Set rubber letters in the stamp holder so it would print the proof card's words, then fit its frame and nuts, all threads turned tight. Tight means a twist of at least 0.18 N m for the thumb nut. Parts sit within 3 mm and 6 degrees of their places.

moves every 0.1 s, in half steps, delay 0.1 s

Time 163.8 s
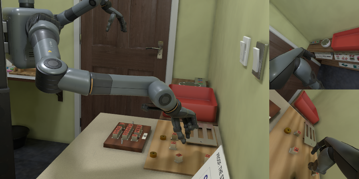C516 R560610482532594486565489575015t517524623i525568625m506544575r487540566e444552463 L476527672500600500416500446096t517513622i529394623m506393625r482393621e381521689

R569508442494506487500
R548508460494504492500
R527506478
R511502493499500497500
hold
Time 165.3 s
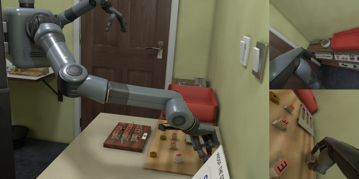C516 R573621473538590481566487574014t517525624i525567625m506544575r487540566e455557472 L476527672500600500416500446096t517513622i529394623m506393625r482393621e381521689

Ri500494500
Rt500504500i500494500
Rt500501500i500496500
Rt500505499i499494498m500500499
Rt501511497i499489496m500500497r500500497
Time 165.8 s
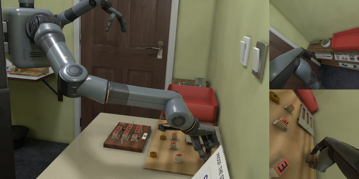C516 R573621473538590481566487574007t517529624i525562625m506544575r487540566e455557472 L476527672500600500416500446096t517513622i529394623m506393625r482393621e381521689

Rt502516495i499486494
Rm500500497r500500497
Rt503516495i499485494m500500497r500500497
Rm500500497r500500497
Rm500500497r500500497
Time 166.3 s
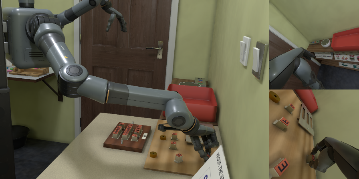C516 R573621473538590481566487574005t515531623i525561625m506544570r487541561e455557472 L476527672500600500416500446096t517513622i529394623m506393625r482393621e381521689

hold
Rm500500497r500501497
R500496500
R500488500
R498474499t504515496m500500497r500501498
R498460499
